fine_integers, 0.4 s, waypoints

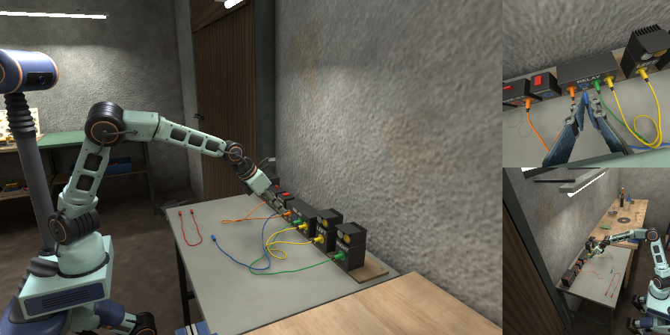R 673 -99 97, 59 2 -80, 4 -100 0, 11. Base. Camera 250 -970 559, 33 89 -30, 93 -36 -3
67349,-9899,9735,-29708,-621,-9808,1059,0,0,0

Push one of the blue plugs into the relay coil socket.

67679,-9781,8165,-29708,-629,-9801,0,25,1,0
